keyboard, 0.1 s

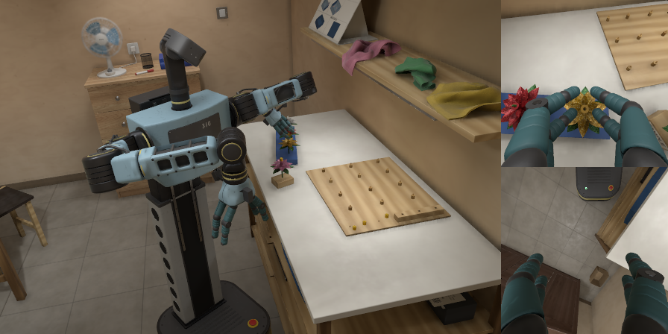R -77 629 845, 0 100 0, 76 0 65, 112, tips 19 -66 131, 19 66 131, -19 66 131, -19 -66 131. L 110 811 1775, 64 76 -1, -1 0 -100, 13, tips 19 15 130, 19 -14 130, -19 -19 131, -19 20 131. Base. Camera 956, -4 48 87, 100 8 0

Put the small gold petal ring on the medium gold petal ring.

L> f1
